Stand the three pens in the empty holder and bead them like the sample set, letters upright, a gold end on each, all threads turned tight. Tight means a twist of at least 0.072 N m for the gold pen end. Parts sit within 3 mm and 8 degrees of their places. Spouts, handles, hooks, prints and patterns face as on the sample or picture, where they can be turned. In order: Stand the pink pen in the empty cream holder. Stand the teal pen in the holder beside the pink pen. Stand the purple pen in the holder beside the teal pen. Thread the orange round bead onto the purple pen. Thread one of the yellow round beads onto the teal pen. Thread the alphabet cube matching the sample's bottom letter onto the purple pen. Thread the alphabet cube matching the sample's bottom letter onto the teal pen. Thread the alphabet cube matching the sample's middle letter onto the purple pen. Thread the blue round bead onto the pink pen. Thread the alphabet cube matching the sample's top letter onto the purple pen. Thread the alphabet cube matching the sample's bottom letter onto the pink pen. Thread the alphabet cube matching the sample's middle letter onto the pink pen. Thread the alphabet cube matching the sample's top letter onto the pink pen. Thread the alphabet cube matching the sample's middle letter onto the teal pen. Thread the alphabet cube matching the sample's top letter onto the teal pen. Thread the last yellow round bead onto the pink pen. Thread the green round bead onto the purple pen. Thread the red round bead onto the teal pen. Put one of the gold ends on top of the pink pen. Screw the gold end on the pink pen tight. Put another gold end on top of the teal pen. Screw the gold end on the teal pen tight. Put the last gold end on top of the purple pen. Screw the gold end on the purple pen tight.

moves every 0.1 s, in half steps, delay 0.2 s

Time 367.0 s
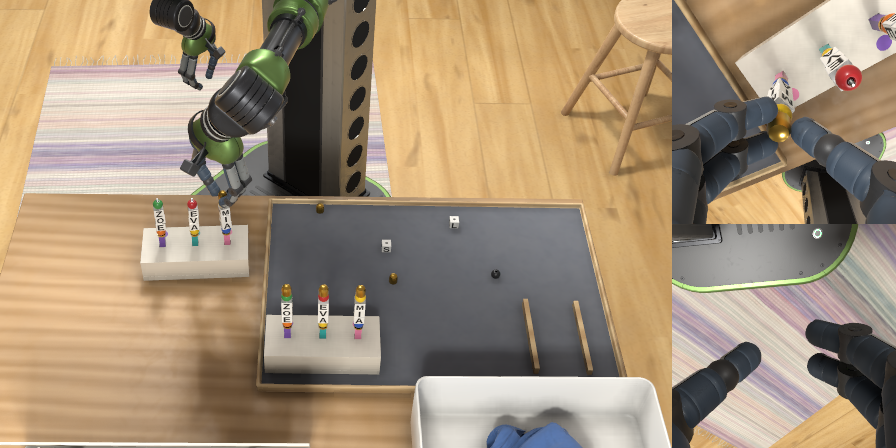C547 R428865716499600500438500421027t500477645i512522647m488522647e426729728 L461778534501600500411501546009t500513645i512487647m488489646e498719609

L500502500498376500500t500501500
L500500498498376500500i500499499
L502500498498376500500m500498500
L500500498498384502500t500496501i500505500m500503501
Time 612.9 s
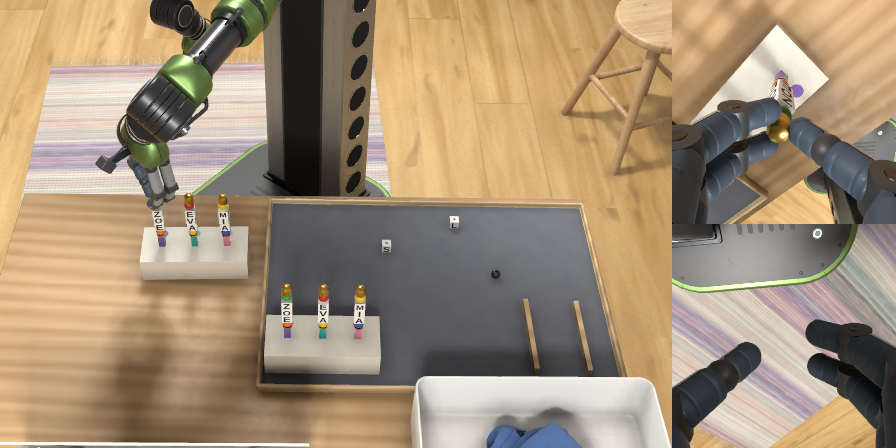C547 R428865716499600500438500421027t500477645i512522647m488522647e426729728 L434779533501600500441500581004t500511645i512490646m488490646e482707595

hold
hold
Li500504499
hold
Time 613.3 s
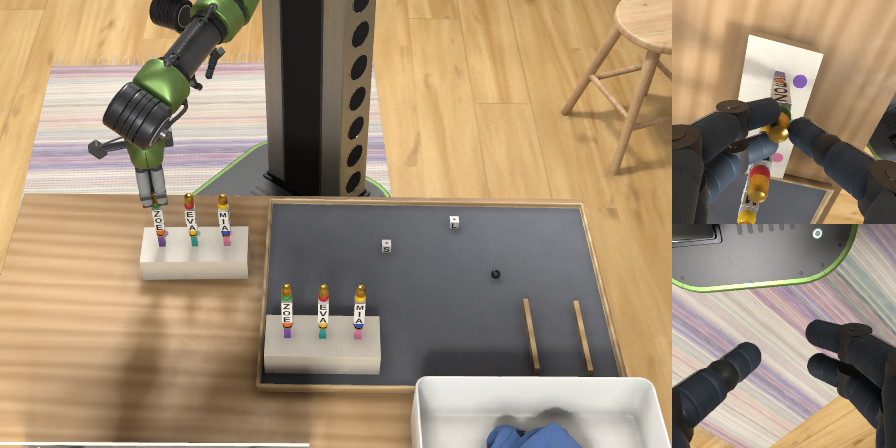C547 R428865716499600500438500421027t500477645i512522647m488522647e426729729 L434779533501600501481499598005t500511645i512489646m488490646e476698588

hold
L500500500500504500500t500497499i500503499m500502499
L500500500500500500500t500499500i500501500m500501500
L500500500498464500500t500501500i500499500m500499500
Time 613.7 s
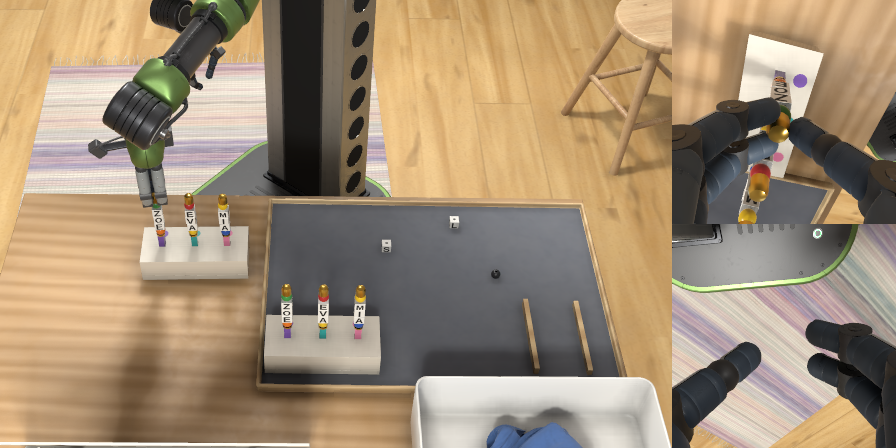C547 R428865716499600500438500421027t500477645i512522647m488522647e426729729 L434779533501600501481499598005t500511644i512489646m488490646e476697588

L500502500498422500500t500502500i500497500m500497500
L500502502498392500500t500502500
L500500502500380502500
L500500502500378502500
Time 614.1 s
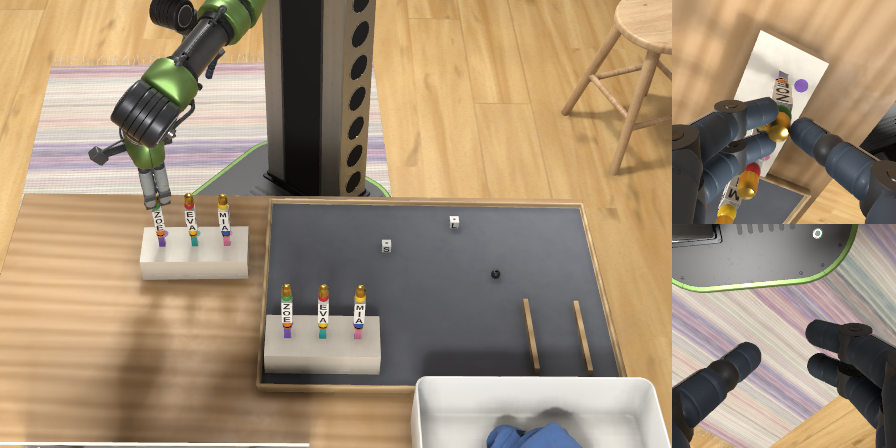C547 R428865716499600500438500421027t500477645i512522647m488522647e426729729 L434779532501600500454501589008t500513645i512487646m488488646e478701590

L500500500500378502500t500501500i500499500m500499500
L498502500498378500500t500502500i500499500m500499500
L498502500498378500500i500499500m500499500
L500500500498378500500m500499500
